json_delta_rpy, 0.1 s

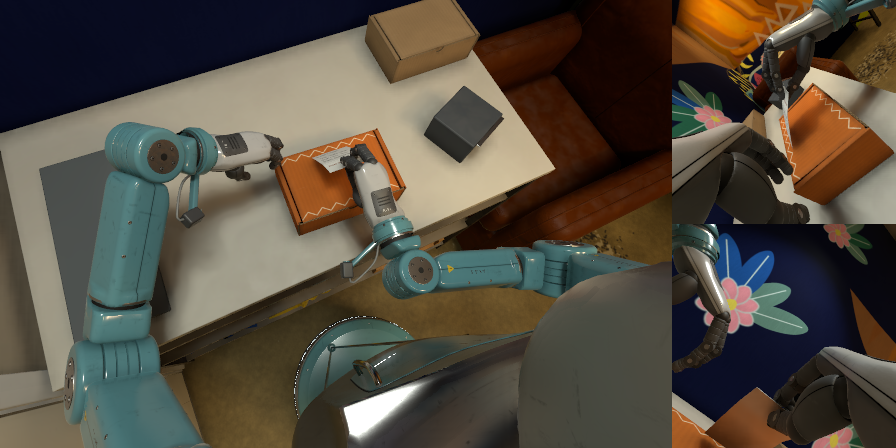R 470 -8 907, 82 6 -57, 57 -3 82, 0, tips 15 40 123, 22 50 125, 4 52 124. L 515 146 878, 16 -10 -98, -21 97 -14, 36, tips 15 -22 125, 21 -72 125, 4 -72 125. Base. Camera 207 145 1454, 28 -17 -95, -30 -95 8

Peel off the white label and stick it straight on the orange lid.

{"right": {"position": {"x": -4.0, "y": -0.6, "z": -10.0}, "rotation": {"roll": -0.1, "pitch": -0.5, "yaw": -0.4}, "grip": 0.01}}
